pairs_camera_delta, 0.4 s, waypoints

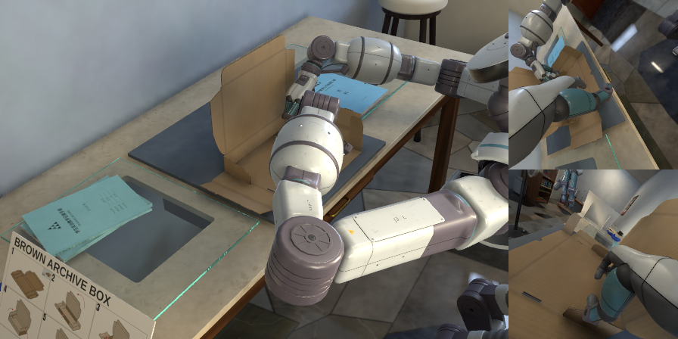R 135 -143 1949, -12 89 44, -61 29 -74, 23, tips 24 28 133, 25 89 136, 9 55 93. L 117 23 1550, -42 78 47, -44 28 -86, 44, tips 90 -90 116, 30 -163 132, 5 -145 154. Base. Camera 1102, -4 -81 -59

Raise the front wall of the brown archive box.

R: position x=+0 y=+16 z=+14 rotation rx=-2.8 ry=-0.8 rz=+1.0 grip=+7 thumb thumb_x=+1 thumb_y=-7 thumb_z=+1 index index_x=+0 index_y=+0 index_z=-1 middle middle_x=+0 middle_y=+0 middle_z=+1 | L: position x=-2 y=+0 z=+3 rotation rx=-0.2 ry=+0.1 rz=-0.1 grip=-21 thumb thumb_x=-15 thumb_y=-36 thumb_z=-23 index index_x=+6 index_y=+8 index_z=+3 middle middle_x=+1 middle_y=-26 middle_z=-14 | base forward=+0 left=+0 turn_left=+0.0
